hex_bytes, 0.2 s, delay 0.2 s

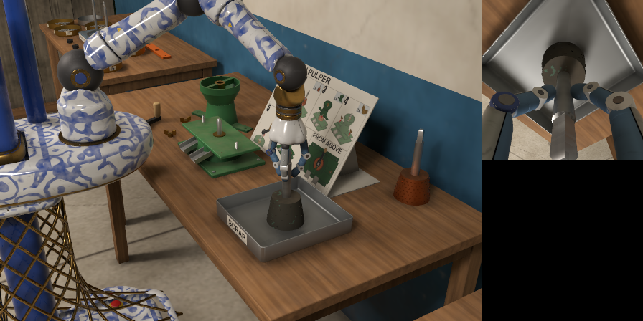R 103 642 1169, -1 100 0, 74 1 -67, 20, tips 0 -17 147, 16 9 147, -16 9 147. Base. Camera 1564, -1 46 89, 100 1 0

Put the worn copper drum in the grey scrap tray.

80280462E800800800A7180076F80587684280578484B804800800800
